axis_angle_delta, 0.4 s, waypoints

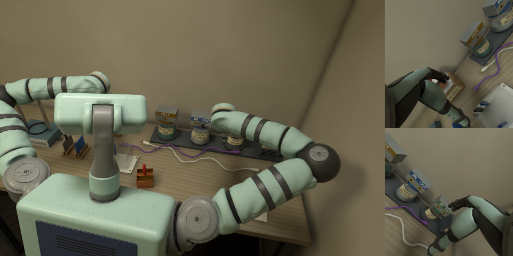R 529 -261 253, 21 -14 -97, 97 -9 22, 81, tips 13 -10 103, 20 89 104, 5 90 105. L 520 202 239, -6 12 -99, -100 -4 5, 81, tips 13 10 103, 20 -89 104, 5 -90 105. Base. Camera -234 -238 850, 77 11 -62, 20 -98 7

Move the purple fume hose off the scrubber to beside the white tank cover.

right position: 0.3 0.0 -3.3; rotation: -0.45 0.89 0.01 0.5; thumb: 0.0 0.0 0.0; index: 0.0 0.0 0.0; middle: 0.0 0.0 0.0
left position: 0.3 0.0 -3.3; rotation: -0.40 0.92 0.00 0.5
base: 0.0 0.0 0.0
